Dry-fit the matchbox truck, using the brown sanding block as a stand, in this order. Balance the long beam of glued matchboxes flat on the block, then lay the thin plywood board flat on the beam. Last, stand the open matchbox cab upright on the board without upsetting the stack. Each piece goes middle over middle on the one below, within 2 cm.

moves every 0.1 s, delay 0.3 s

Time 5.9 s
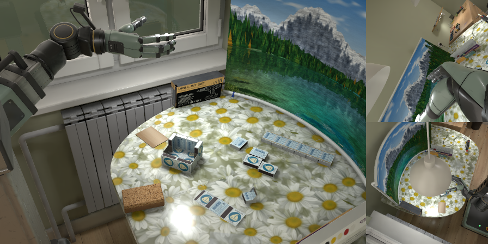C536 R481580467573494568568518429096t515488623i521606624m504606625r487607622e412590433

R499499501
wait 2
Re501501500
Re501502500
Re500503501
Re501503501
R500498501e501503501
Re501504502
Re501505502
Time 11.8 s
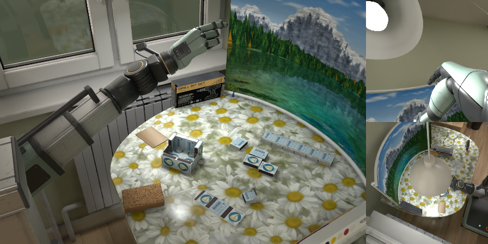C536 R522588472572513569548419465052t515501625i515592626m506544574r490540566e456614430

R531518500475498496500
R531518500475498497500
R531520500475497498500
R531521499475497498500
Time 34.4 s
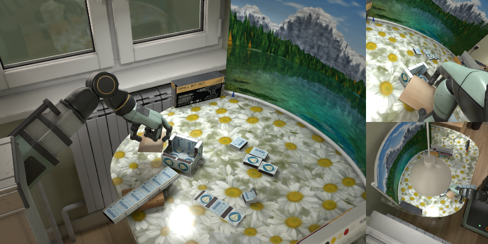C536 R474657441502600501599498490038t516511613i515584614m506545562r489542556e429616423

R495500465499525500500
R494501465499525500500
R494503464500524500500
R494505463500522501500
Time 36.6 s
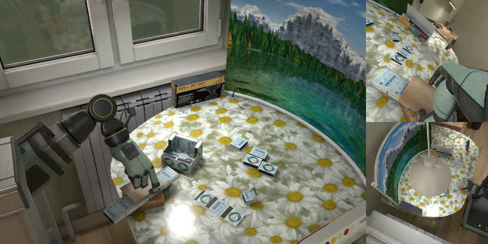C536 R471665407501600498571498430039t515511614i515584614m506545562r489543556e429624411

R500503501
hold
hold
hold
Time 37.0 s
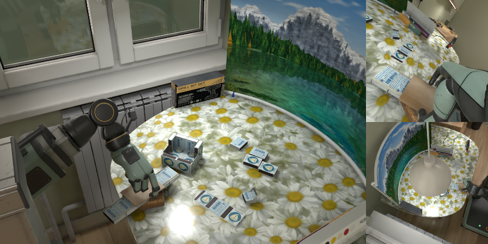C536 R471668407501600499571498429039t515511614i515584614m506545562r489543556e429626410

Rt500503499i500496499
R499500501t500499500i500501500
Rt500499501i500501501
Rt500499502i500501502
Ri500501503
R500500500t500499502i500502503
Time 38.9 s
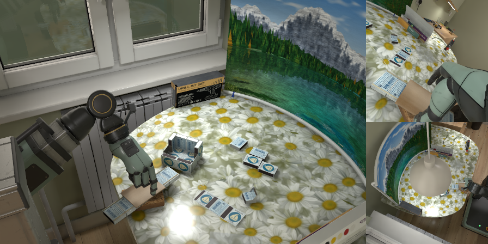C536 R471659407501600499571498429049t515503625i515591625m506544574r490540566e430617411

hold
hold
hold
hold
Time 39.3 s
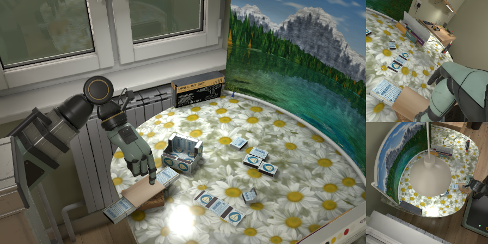C536 R471651407501600499571498429049t515503625i515591625m506544574r490540566e430612411

R500500501
Re499499501
Re499498500
R499500501e499497499
R499500501e498497499
Re498496499
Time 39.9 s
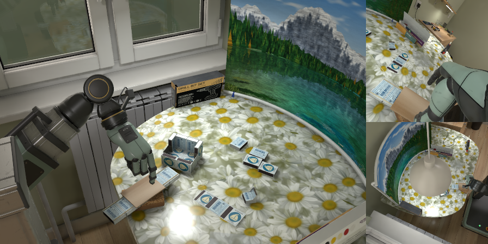C536 R471651407501600499571498429049t515503625i515591625m506544574r490540566e430612411

hold
R499498501e499497500
hold
hold
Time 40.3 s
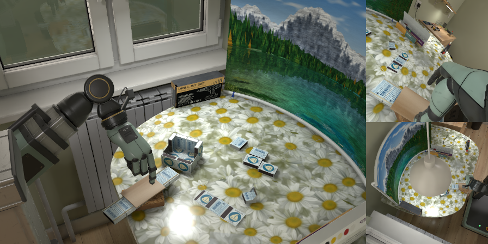C536 R471651407501600499571498429049t515503625i515591625m506544574r490540566e430610411

hold
hold
R500499500
Rt500497500i501503500m499500508r500499503
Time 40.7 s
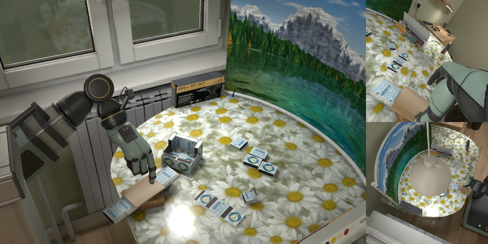C536 R471651407501600499571498429049t515503625i515591625m506544574r490540566e430610411

Rt500492500i503509500m498509529r500497519
Rt500488499i505513499m498536546r498519546
Rt500489498i505509499m498559538r498553551
Ri503506499m500544520r498566531
Rt500496499m501525502
Rm500511500
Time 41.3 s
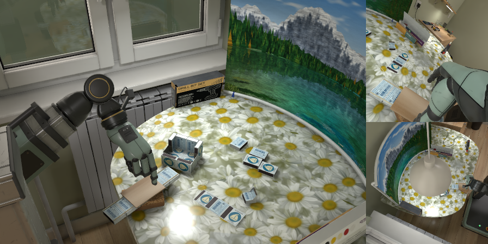C536 R471651407501600499571498429076t515493624i519602625m504565616r489547604e430610411

Rr500506499
Rm500504500
R500499502500499500500t500509502i500497501m500496500r500498500
R501499503499497501500t500512502i500494502m500492500r500493500
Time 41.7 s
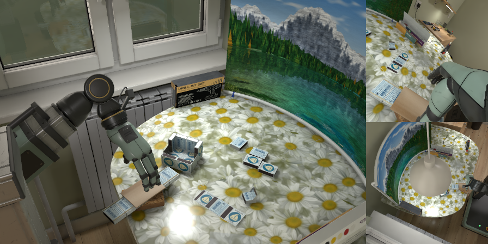C536 R471651407501600499571498429096t515487623i521606624m504604626r487605622e430610411

R503499505499493501500t500514501i500491501m500489500r500490500
R505500508498489502500t500512500i500490500m500489500r500490500
R507500510497485502500t500510500i500490500m500489500r500490500
R509500513496482503500t500510500i500491500m500490500r500490500
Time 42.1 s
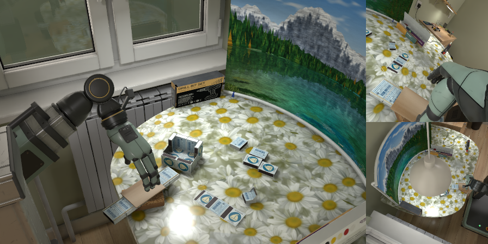C536 R471651408501600498572498431089t515497625i521602626m504600626r487601622e430610411

R510500515495479503500t500511500i500490500m500490500r500489500
R511500516495478504500t500511500i500490500m500489500r500489500
R511500517494477503500t500510500i500490500m500489500r500489500
R511500517494476503500t500502500i500490500m500495500r500490500
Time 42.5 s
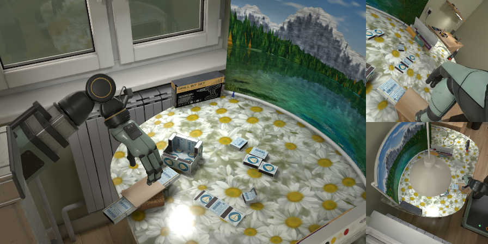C536 R473651411498600495583498444061t515511625i521588626m504586626r488588622e431610412

R510500518494476502500t500502500i500495500m500495500r500495500
R510500517494476502500t500502500i500495500m500496500r500497500
R510500518494476501500t500503499i500498499m500498499
R509500518494476501500t501500500i500498500m500499500
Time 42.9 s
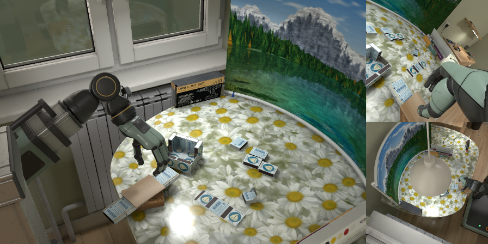C536 R477651416497599487595499468040t515520625i521575626m504575626r488574622e433610414

R509500518494476500500t501500500i500499500
R509500518494477500500
R509500518494477499500t500501500
R508500518494476499500
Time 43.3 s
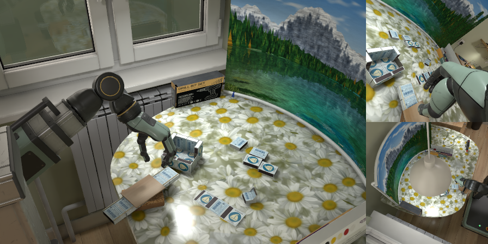C536 R481651421500598479600499495035t515522624i521572625m504572625r488572622e435610415

R508500518494476499500
R507500518494476498500
R508500518494477498500
R507500518494476497500
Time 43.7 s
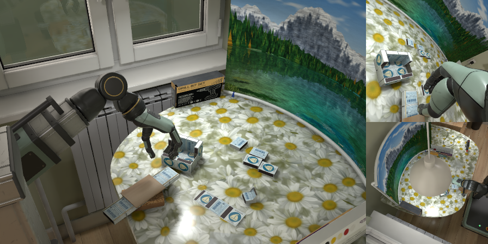C536 R484651427507596473598499522034t515522624i521572626m504572626r488572622e436611416

R507500518494476497500
R507500518495476496500
R507501519495477496500
R507501520495477496500
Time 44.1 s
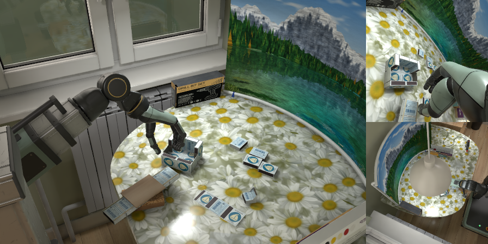C536 R487651432517594469588500547034t515522624i521572626m504572626r488572622e437611417

R508501521495476496500
R508501522496476495500
R510502524496476495500
R511504526497477495500
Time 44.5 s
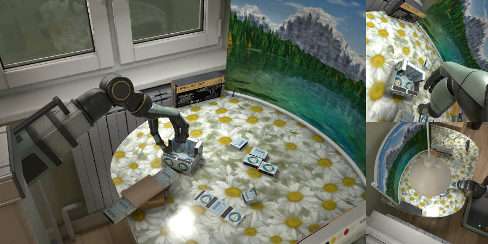C536 R490652438529591469572500569034t515522624i521572626m504572626r488572622e439612418

R513505529497478495500
R514506532498481495500
R515507532498485496500
R513507529499490498500
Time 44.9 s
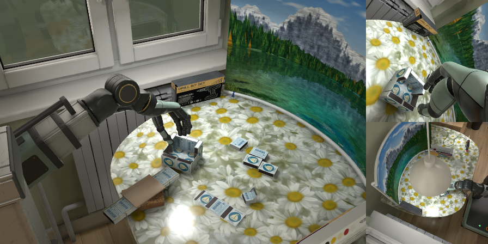C536 R494653447542587475551500586034t515522624i521572626m504572626r488572622e443614420

R510506522
R506503513
hold
R500500502
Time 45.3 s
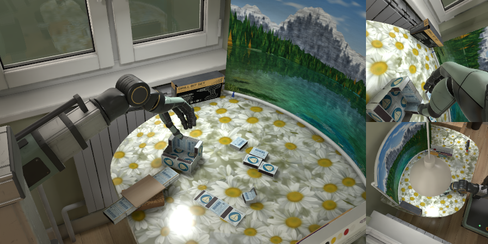C536 R499655457549585480536501593034t515522624i521572626m504572626r488572622e449616425

hold
hold
R499507501500500499500
R499516500500499499500
R499525500
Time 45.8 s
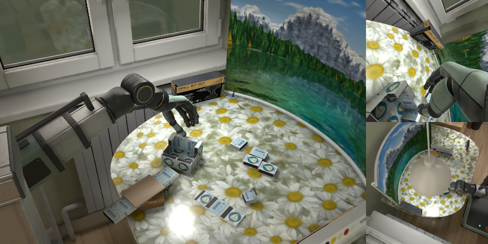C536 R500656459549585481535500593034t515522624i521572626m504572626r488572622e449617426

R500528500
R500528501
R500524501
R499519501
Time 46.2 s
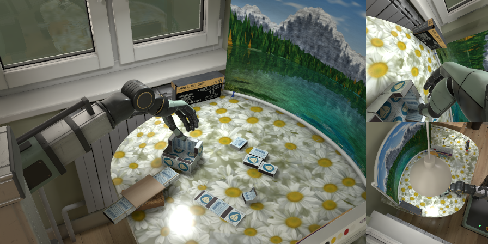C536 R500663459550585482535500594034t515522624i521572626m504572626r488572622e449622426

R499514500
hold
hold
hold
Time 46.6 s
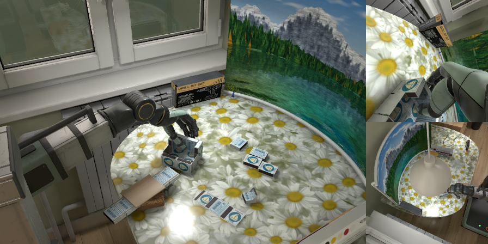C536 R500670459550585482535500594034t515522624i521572626m504572626r488572622e449628426

hold
Rt500503500i500496500m500496500r500496500
Rt500505500i500495500m500494500r500494500
Ri500494500m500494500r500494500
Rt499504500i500494500m500494500r500494500
Rt499504500i500494500m500494500r500494500
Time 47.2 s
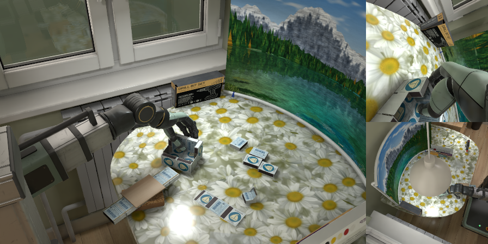C536 R500671459550585482535500594030t516524624i521569626m504569626r488570622e449629426

Rt500504500i500494500m500494500r500494500
Rt500504500i500494500m500494500r500494500
Rt500504500i500494500m500494500r500494500
Rt500504500i500494500m500494500r500494500
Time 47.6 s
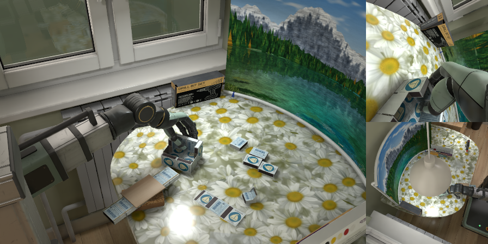C536 R500671459550585482535500594017t515529624i521562626m504561626r488562622e449629426

Rt500501499i500498499m500499499r500494499
Rt501508498i500495498m500498498r500495499
Rt501515496i500493497m500497498r500498499
Rt502519494i500491496m500496498r500498499
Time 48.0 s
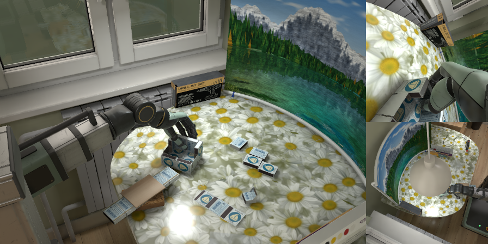C536 R500671459550585482535500594010t515531625i521557626m504556626r487555622e449629426

Rt501517494
Rt501517494i499490496m500495498r501497499
hold
R499497501
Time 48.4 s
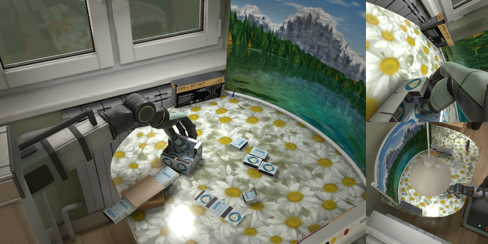C536 R500671459550585482535500594008t516533624i522557625m504555625r487554622e449629426

R499493501
R499486501
R500478500
R499469499
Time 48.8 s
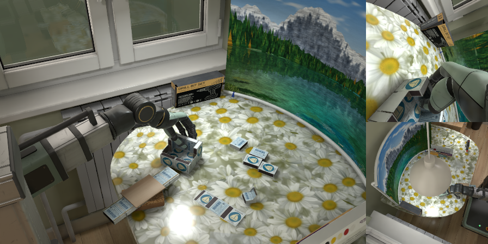C536 R500670459550585482535500594008t516532624i521557625m503555625r488553622e449628426

R498461498500498500500
R494456493500494500500
R489457485500488500500
R484464477500482500500
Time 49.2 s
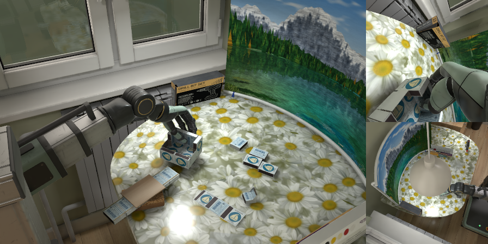C536 R500661458550585482534500594008t516532624i521557625m504555625r488553622e449621426

R481474471500478500500
R479484470500476500500
R478491469500476500500
R478496469500475500500t499517495m501496499
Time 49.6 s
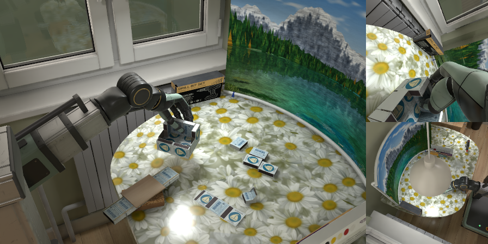C536 R496649452552585491518500598008t516532624i521557625m503555625r488553622e448612416

R478498469500475500500
R478500470500475500500
R477500470500475500500
R477500471499475500500
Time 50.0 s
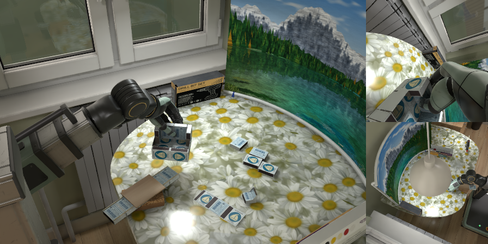C536 R489647443553585506490500599008t516532624i521557625m504555626r488553622e447610402

R477500471499475500500
R477500471499475500500
R476501471500475500500
R475502470500476501500
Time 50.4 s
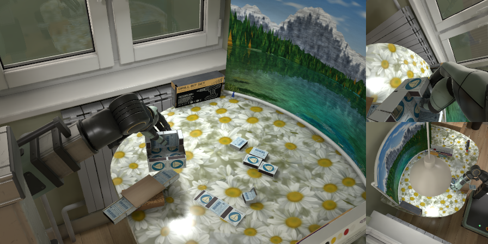C536 R481647433550584520462500593008t516532625i521557625m504555626r488553622e447611391

R474503470499476501500
R474504470499479501500
R474506471499481501500
R476508473499486501500
